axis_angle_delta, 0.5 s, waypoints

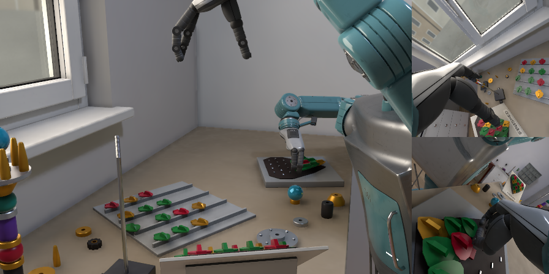R 272 -355 22, -3 10 -99, 14 99 9, 3, tips 18 35 101, 18 62 108, 6 44 74. L 560 88 416, 0 0 -100, -100 0 0, 96, tips 15 12 123, 21 -106 124, 4 -106 125. Base. Camera 618 846 464, -5 -96 -26, -100 6 -1

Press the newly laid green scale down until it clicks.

right position: 1.2 1.1 4.2; rotation: 0.22 0.95 0.21 0.7; gripper: 1.5; thumb: 0.0 -1.0 1.0; index: -0.1 0.2 0.0; middle: 0.0 0.0 0.0
left position: 0.0 0.0 0.0
base: 0.0 0.1 0.0
